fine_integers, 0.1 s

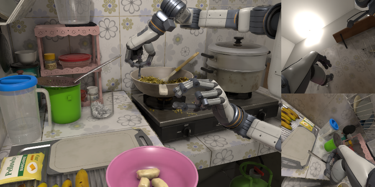R 455 -279 249, -7 -19 -98, 95 -30 -1, 0, tips 18 37 106, 19 52 108, 7 45 64, -10 42 57, -22 41 52. L 443 5 245, 100 -9 -3, -5 -25 -97, 21, tips 15 -29 124, 23 -64 125, 6 -65 125, -10 -40 66, -21 -40 59. Camera 686 485 455, -28 -89 -35, -96 30 0
45549,-27895,24885,24318,17834,-2556,0,1767,3661,10613,1950,5171,10792,652,4473,6434,-1030,4158,5739,-2166,4108,5191,44265,519,24455,-13846,11718,-14416,2050,1459,-2869,12437,2326,-6386,12496,613,-6453,12479,-1007,-4040,6578,-2120,-3957,5899

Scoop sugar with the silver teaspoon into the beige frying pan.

43058,-31416,24786,25095,16946,-2712,0,1829,4070,10426,2007,4749,10540,652,4430,6459,-1048,4177,5727,-2099,4025,5244,43446,3285,24761,-13839,11669,-14431,2050,1461,-2839,12395,2328,-6467,12494,608,-6542,12483,-1014,-4119,6576,-2154,-3959,5836
